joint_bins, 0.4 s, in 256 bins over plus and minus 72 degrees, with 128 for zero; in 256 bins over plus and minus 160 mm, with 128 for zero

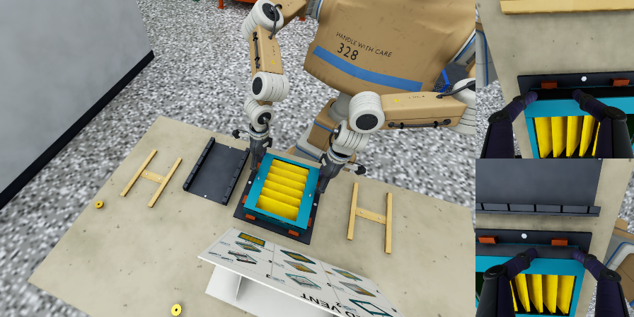R joints 99 2 -121 57 -63 26 -45, 489 -129 57, 0 9 -100, -97 -26 -2, 55, tips 0 -36 146, 0 35 147. L joints 95 0 -106 71 -73 9 -2, 435 71 58, 3 -5 -100, 96 28 2, 55, tips 0 36 146, 0 -35 147. Torso joints 537. Base. Camera 894 86 740, -45 -35 -82, -60 80 -1

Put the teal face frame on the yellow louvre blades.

127 129 127 127 129 128 127 112 128 128 128 128 128 128 127 130 127 130 129 127 128 109 128 128 128 128 128 128 132 128 128 128
